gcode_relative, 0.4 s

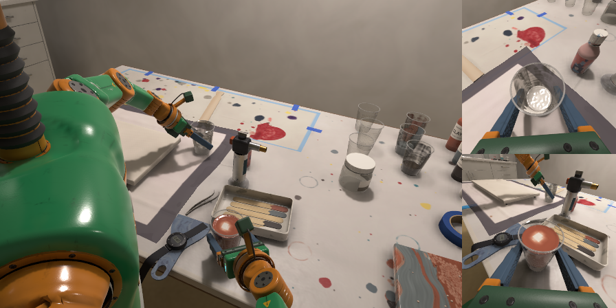R 318 153 812, 3 90 -44, 100 -3 0, 61. L 385 553 801, 70 9 -71, 14 -99 2, 61. Camera 137 -286 1355, 31 76 -57, 94 -35 5

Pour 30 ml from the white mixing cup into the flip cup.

T1 G91 G1 X0.0 Y0.0 Z0.0 A0.0 B0.0 C0.0 S59.2
T2 G91 G1 X-0.5 Y-0.7 Z-0.3 A0.0 B0.0 C0.0 S59.3
